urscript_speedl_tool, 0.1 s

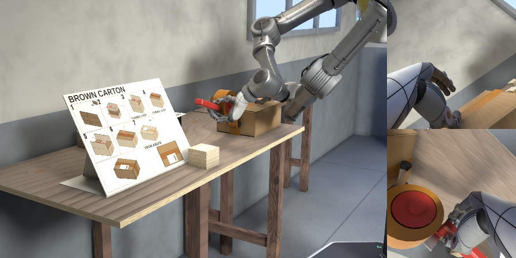R 77 344 1750, -83 1 55, -6 99 -11, 17, tips 16 33 134, 24 67 135, 6 64 135, -12 61 130. L 257 347 2032, -58 58 57, 42 81 -40, 42, tips 14 -24 131, 25 -82 135, 7 -82 135, -12 -83 131. Base. Camera 485, 0 24 97, 100 0 0

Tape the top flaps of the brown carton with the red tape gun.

speedl(in_tool([0.054, -0.131, -0.001, 0.01, 0.01, 0.66]), a=5) # right
rq_move(252) # right
set_thumb([0.000, 0.000, 0.000]) # right
set_index([0.000, 0.000, 0.000]) # right
set_middle([0.000, 0.000, 0.000]) # right
set_ring([0.000, 0.000, 0.000]) # right
speedl(in_tool([0.000, 0.000, 0.000, 0.00, 0.00, 0.00]), a=5) # left
rq_move(111) # left
set_thumb([0.000, 0.000, 0.000]) # left
set_index([0.000, 0.000, 0.000]) # left
set_middle([0.000, 0.000, 0.000]) # left
set_ring([0.000, 0.000, 0.000]) # left
set_base([0.000, 0.000, 0.00])
